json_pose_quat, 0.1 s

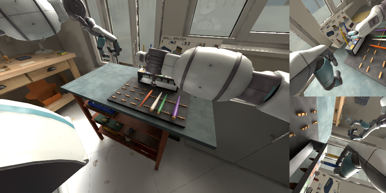R 677 470 178, 89 33 -31, -32 94 9, 1, tips 21 43 153, 24 73 155, 9 55 84. L 522 652 188, -1 -1 -100, -98 17 1, 9, tips 24 -37 133, 27 -78 135, 9 -54 93. Camera 240 61 387, 53 55 -64, 72 -69 0
{"right": {"position": [0.677, 0.470, 0.178], "rotation": [0.574, -0.106, 0.801, 0.129], "gripper": 0.001, "thumb": [0.021, 0.043, 0.153], "index": [0.024, 0.073, 0.155], "middle": [0.009, 0.055, 0.084]}, "left": {"position": [0.522, 0.652, 0.188], "rotation": [0.005, 0.643, -0.766, 0.000], "gripper": 0.009, "thumb": [0.024, -0.037, 0.133], "index": [0.027, -0.078, 0.135], "middle": [0.009, -0.054, 0.093]}}

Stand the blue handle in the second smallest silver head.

{"right": {"gripper": 0.003, "thumb": [0.021, 0.040, 0.153], "index": [0.024, 0.076, 0.155]}}
